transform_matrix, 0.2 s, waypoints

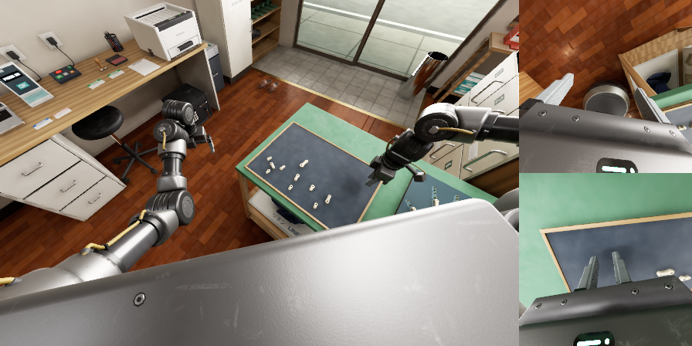R 343 -499 70, 0 0 -100, -70 71 0, 26. L 614 154 70, 0 0 -100, 0 -100 0, 110. Base. Camera 116 -14 662, 50 -10 -86, -20 -98 0
right matrix: -0.709 -0.705 0.002 0.343 -0.705 0.709 -0.001 -0.499 -0.001 -0.002 -1.000 0.070; gripper: 0.026
left matrix: 1.000 0.000 0.000 0.614 0.000 -1.000 0.001 0.154 0.000 -0.001 -1.000 0.070; gripper: 0.110
base: 0.000 0.000 0.000

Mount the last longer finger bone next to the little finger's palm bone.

right matrix: -0.085 -0.996 0.002 0.426 -0.996 0.085 -0.002 -0.394 0.002 -0.002 -1.000 0.070
left matrix: 1.000 0.000 0.000 0.613 0.000 -1.000 0.000 0.154 0.000 0.000 -1.000 0.069
